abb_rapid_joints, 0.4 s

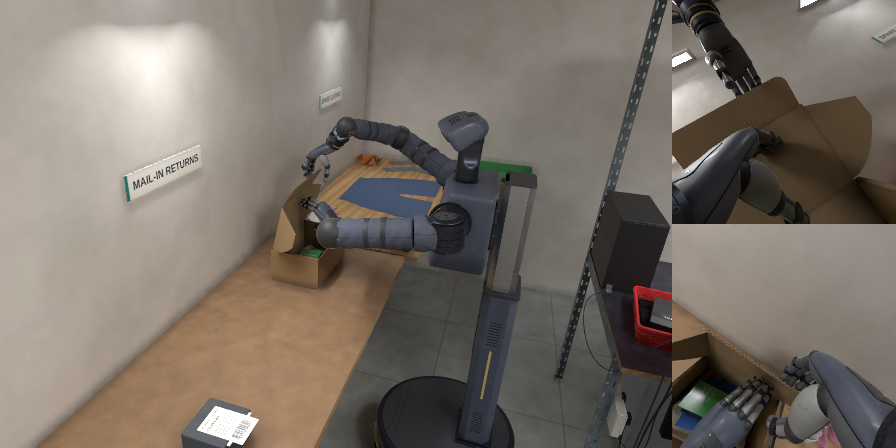R joints 111 29 -85 92 76 -88 64, 589 -83 1162, 0 0 -100, 100 -1 0, 50, tips 15 14 124, 21 79 125, 4 79 125, -12 80 122, -27 82 110. L joints 84 12 -114 99 -28 -80 117, 614 -89 1003, 86 -27 -43, -41 13 -90, 95, tips 15 8 124, 21 -102 125, 4 -102 125, -13 -101 122, -28 -101 104. Torso joints 665. Base. Camera -47 1505 1742, 30 -86 -41, -94 -34 3
T_ROB_R: MoveAbsJ [110.9,28.6,-84.6,92.2,75.7,-88.2,63.7], vmax, fine, tool0;
T_ROB_R: g_MoveTo 49.9;
T_ROB_R: Set_thumb [15.0,14.0,124.4];
T_ROB_R: Set_index [21.0,78.7,125.0];
T_ROB_R: Set_middle [4.0,79.0,125.0];
T_ROB_R: Set_ring [-12.3,79.6,121.7];
T_ROB_R: Set_little [-27.2,82.0,109.6];
T_ROB_L: MoveAbsJ [84.1,11.5,-114.4,99.3,-27.9,-80.5,117.2], vmax, fine, tool0;
T_ROB_L: g_MoveTo 94.7;
T_ROB_L: Set_thumb [15.4,8.0,124.3];
T_ROB_L: Set_index [21.4,-101.8,125.3];
T_ROB_L: Set_middle [3.9,-101.7,125.4];
T_ROB_L: Set_ring [-12.7,-101.5,122.3];
T_ROB_L: Set_little [-28.1,-101.3,103.9];
Set_torso [664.6];
Set_base [0.0,0.0,0.0];

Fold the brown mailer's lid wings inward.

T_ROB_R: MoveAbsJ [110.7,28.8,-84.6,93.5,75.8,-88.7,64.7], vmax, fine, tool0;
T_ROB_R: g_MoveTo 45.8;
T_ROB_R: Set_thumb [14.9,14.3,124.4];
T_ROB_R: Set_index [21.1,75.7,125.3];
T_ROB_R: Set_middle [4.7,75.7,124.5];
T_ROB_R: Set_ring [-12.2,79.9,121.7];
T_ROB_R: Set_little [-27.2,82.1,109.5];
T_ROB_L: MoveAbsJ [84.3,11.8,-114.2,99.2,-27.5,-79.9,117.2], vmax, fine, tool0;
T_ROB_L: g_MoveTo 94.8;
T_ROB_L: Set_thumb [15.5,8.0,124.4];
T_ROB_L: Set_index [21.4,-101.7,125.3];
T_ROB_L: Set_middle [3.9,-101.3,125.4];
T_ROB_L: Set_ring [-13.8,-111.0,119.7];
T_ROB_L: Set_little [-27.9,-101.2,104.4];
